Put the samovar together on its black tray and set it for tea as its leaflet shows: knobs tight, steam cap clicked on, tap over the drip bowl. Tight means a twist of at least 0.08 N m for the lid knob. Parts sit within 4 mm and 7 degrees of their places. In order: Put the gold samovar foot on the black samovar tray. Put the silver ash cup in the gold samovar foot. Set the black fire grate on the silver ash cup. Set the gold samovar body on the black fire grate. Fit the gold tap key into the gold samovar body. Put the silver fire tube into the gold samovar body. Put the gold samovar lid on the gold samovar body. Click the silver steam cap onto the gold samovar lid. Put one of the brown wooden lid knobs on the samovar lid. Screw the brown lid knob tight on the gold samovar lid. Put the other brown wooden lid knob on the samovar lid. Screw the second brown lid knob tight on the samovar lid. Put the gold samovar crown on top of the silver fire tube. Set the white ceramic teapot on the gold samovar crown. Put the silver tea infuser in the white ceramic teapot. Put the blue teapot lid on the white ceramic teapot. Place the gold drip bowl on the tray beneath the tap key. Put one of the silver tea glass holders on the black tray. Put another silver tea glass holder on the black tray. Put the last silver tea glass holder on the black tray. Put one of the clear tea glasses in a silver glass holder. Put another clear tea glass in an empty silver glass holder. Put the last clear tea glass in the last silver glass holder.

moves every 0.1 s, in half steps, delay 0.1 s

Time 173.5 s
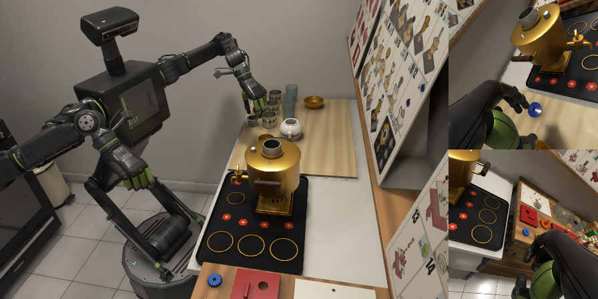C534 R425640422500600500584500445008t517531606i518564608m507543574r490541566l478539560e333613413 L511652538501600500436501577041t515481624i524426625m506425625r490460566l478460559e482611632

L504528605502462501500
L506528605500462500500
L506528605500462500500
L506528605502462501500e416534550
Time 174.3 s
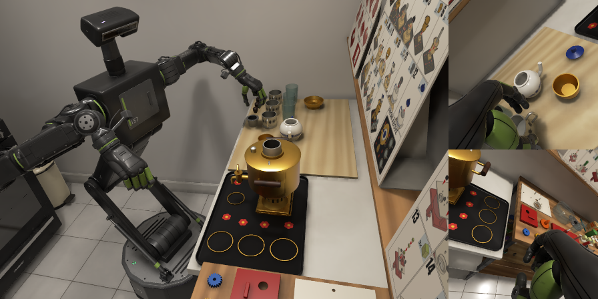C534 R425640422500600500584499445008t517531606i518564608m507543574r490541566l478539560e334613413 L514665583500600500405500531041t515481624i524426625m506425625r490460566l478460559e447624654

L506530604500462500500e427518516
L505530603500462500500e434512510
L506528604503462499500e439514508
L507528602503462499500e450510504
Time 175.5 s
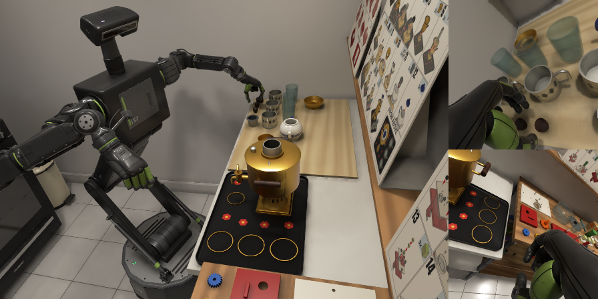C534 R425640422500600499584499445008t517531606i518564608m507543574r490541566l478539560e333613413 L516682629500600500404500473041t515481624i524426625m506425625r490460566l478460559e424631657

L501502498
L502516495500498500500
L501530492
L501542494
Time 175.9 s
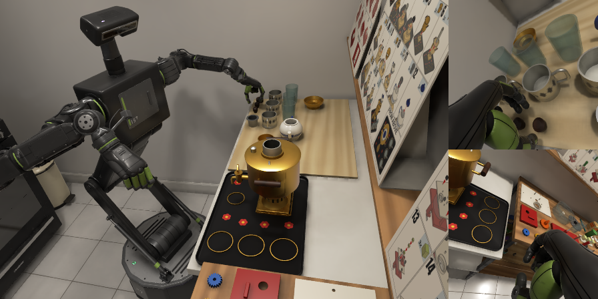C534 R425640422500600500584499445008t517531606i518564608m507543574r490541566l478539560e333613413 L516686628500600500404500472041t515481624i524426625m506425625r490460566l478460559e425631657

L500548496498500499500
L502540496
L501526498
L501512498
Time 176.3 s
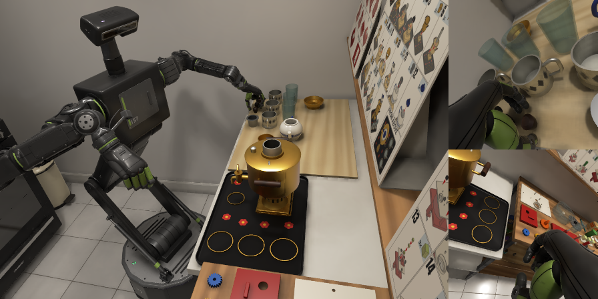C534 R425640422500600499584499445008t517531606i518564608m507543574r490541566l478539560e333613413 L516694628500600499404500472041t515481624i524426625m506425625r490460566l478460559e426632657

hold
hold
Lt500494500i500505500m500505500
hold
Lt500494500i500505500m500505500
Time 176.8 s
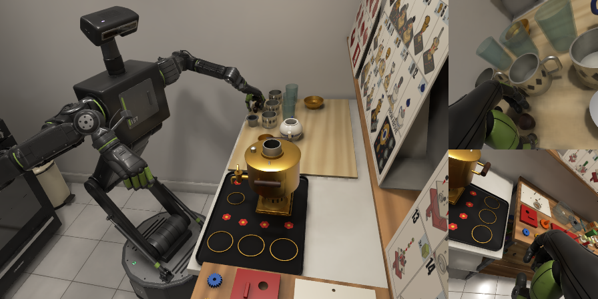C534 R425640422500600500584499445008t517531606i518564608m507543574r490541566l478539560e333613413 L517695628500600499404500472036t515479625i524428625m506428625r490460566l478460559e426632657

Lt500495500i500505500m500505500
Lt500496500i500505500m500505500
Lt500496500i500505500m500505500
Lt500495500i500505500m500505500
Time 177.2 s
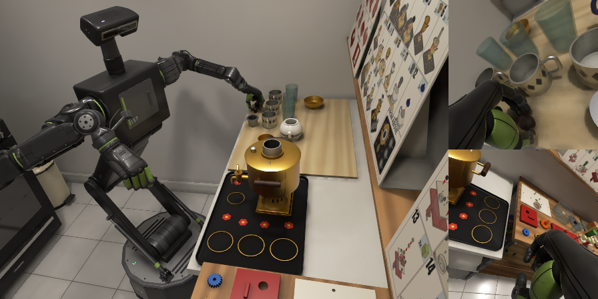C534 R425640422500600499584499445008t517531606i518564608m507543574r490541566l478539560e333613413 L517695628500600499404500472025t515473625i524434625m506433625r490460566l478460559e426632657

Lt499500500i500505500m500501500
Lt500498499i500501499m500501499
Lt500491497i499503498m500504498r500500499l500500499
Lt502484495i499505498m500507497r500500497l500500497
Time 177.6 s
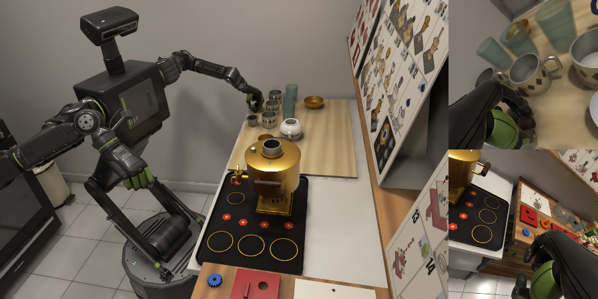C534 R425640422500600500584499445008t517531606i518564608m507543574r490541566l478539560e333613413 L517695628500600499404500472022t515473625i524437625m506435625r490460566l478460559e426632657

Lt501487497m500506498l501500497
Lr500500497
Lm499507498r500500497l501499498
Lt501488497l501499498
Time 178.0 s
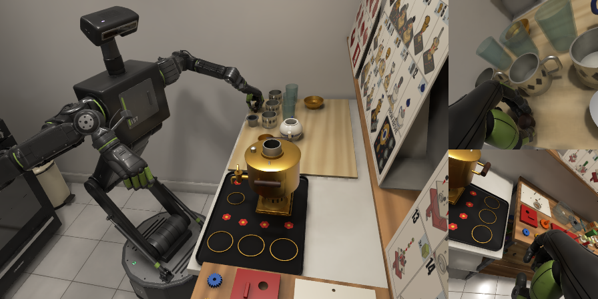C534 R425640422500600500584499445008t517531606i518564608m507543574r490541566l478539560e333613413 L517695628500600499404500472019t515470624i524437625m507435625r490460563l479460557e426632657

Li499506498r500500497l500500498
Lt501487496r500500497l500500498
Lm500507497l500500498
Lt501486496r500499498l500499498
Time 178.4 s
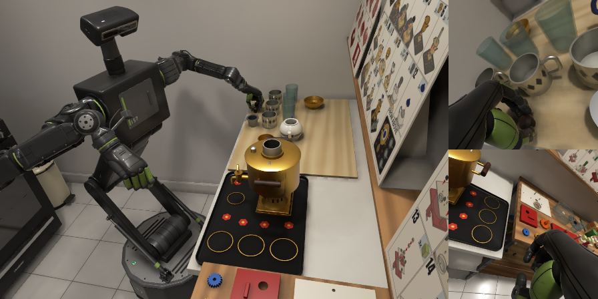C534 R425640422500600499584499445008t517531606i518564608m507543574r490541566l478539560e333613413 L517695628500600499404500472019t515470624i524438625m506436625r490460559l479460553e426632657

L501498498i498506498r500499498l500499498
L502498496
Lt501486496i499507498m500508497r500499499l500499499
Lt501485496
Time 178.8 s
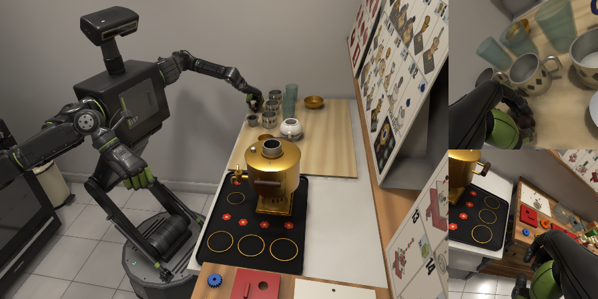C534 R425640422500600499584499445008t517531606i518564608m507543574r490541566l478539560e333613413 L517695628500600499404500472019t515470624i523437625m506436625r490459557l478459551e426632657

hold
Lr499499499
L501488498t501484495
L502468496m500509497r499498499e496502500
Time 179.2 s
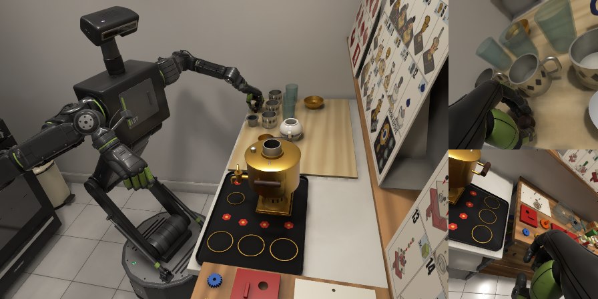C534 R425640422500600499584499445008t517531606i518564608m507543574r490541566l478539560e333613413 L517695627500600499404500472019t515470624i524438625m506436625r490458556l478458551e426632657

L502448481
L502436455
L503436429
L505446410502500501500
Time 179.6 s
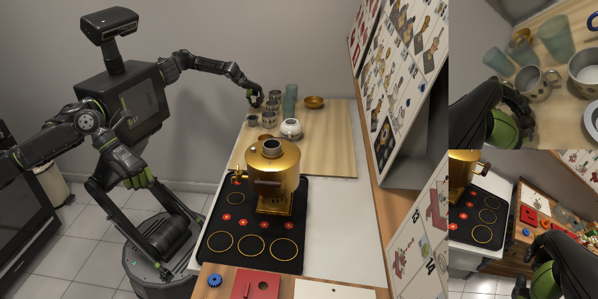C534 R425640422500600499584499445008t517531606i518564608m507543574r490541566l478539560e333613413 L517683621501600499404500472019t515470624i524438625m506436625r490457556l478458551e430630657

L507454400e581486490
L508460398e591484483
L507462400e596476477
L505462399
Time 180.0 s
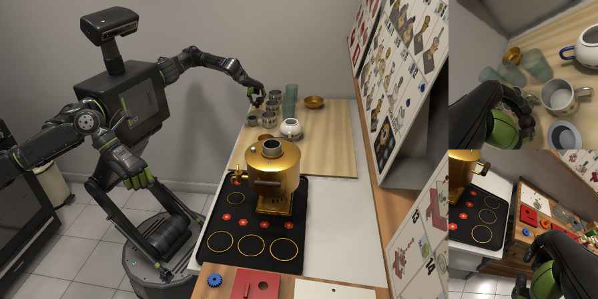C534 R425640422500600499584499445008t517531606i518564608m507543574r490541566l478539560e334613413 L518674600500600500404500472019t515470624i524438625m506436625r490457556l478458551e449626653

L506462398
L506462398
L505462399
L505462399
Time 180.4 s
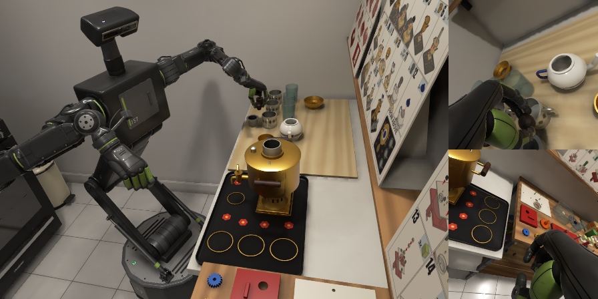C534 R425640422500600499584499445008t517531606i518564608m507543574r490541566l478539560e334613413 L519666578500600500404500472019t515470624i524438625m506436625r490457556l478458551e471616642

L505462399e585442417
L504462401
L505460399
L505462399
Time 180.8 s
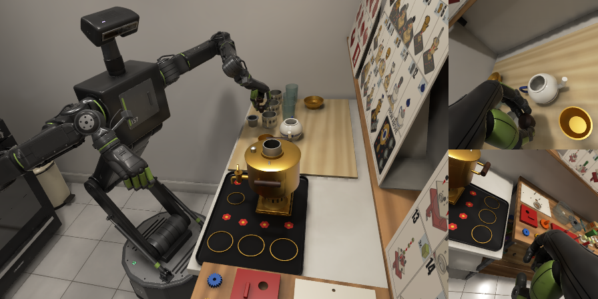C534 R425640422500600499584500445008t517531606i518564608m507543574r490541566l478539560e334613413 L521658557500600500404500472019t515470624i524438625m506436625r490457556l478458551e488604623

L505462399
L505462399
L504462401e528460397
L504462401
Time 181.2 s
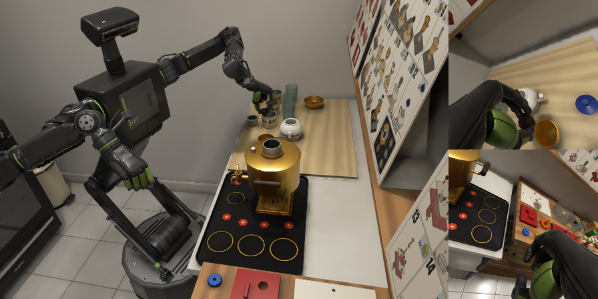C534 R425640422500600500584500445008t517531606i518564608m507543574r490541566l478539560e334613413 L522651537500600500404500472019t515470624i524438625m506436625r490457556l478458551e495598607

L504460401
L504462403
L504462401501502498500
L504462401e493476398
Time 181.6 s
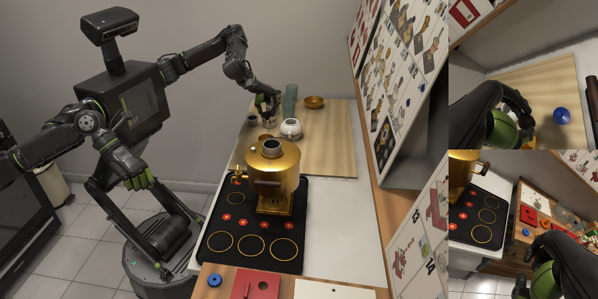C534 R425640422500600500584500445008t517531606i518564608m507543574r490541566l478539560e333613413 L523642513500600500404500472019t515470624i524438625m506436625r490457556l478458551e498590580

L505462404e486478399
L506460402e479484399
L504466401e474492396
L504474401498500499500
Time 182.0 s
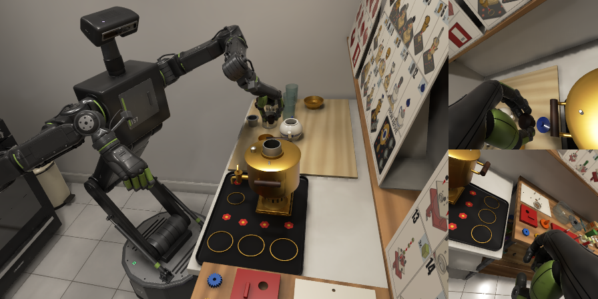C534 R425640421500600500584500445008t517531606i518564608m507543574r490541566l478539560e333613413 L524634491500600501404500473019t515470624i524438625m506436625r490457556l478458551e493587558

L504492417
L503518444
L502528475
hold
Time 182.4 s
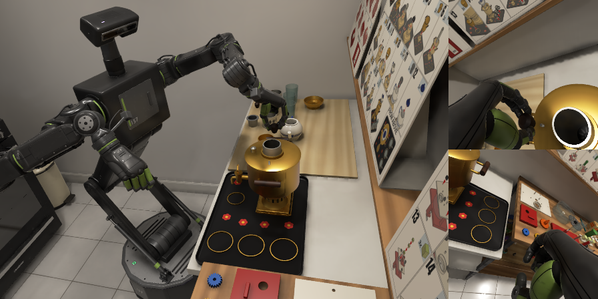C534 R425640421500600500584500445008t517531606i518564608m507543574r490541566l478539560e334613413 L524635475500600501404500473019t515470624i524438625m506436625r490457556l478458551e489590544

hold
hold
L499498502
L497500501
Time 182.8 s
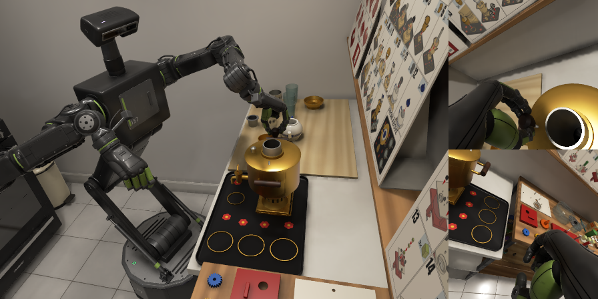C534 R425640422500600500584499445008t517531606i518564608m507543574r490541566l478539560e333613413 L525636474500600500404500473019t515470624i524438625m506436625r490457556l478458551e489590544

L497504501
L497506503499500502500
L497506503
L498504504499502502500
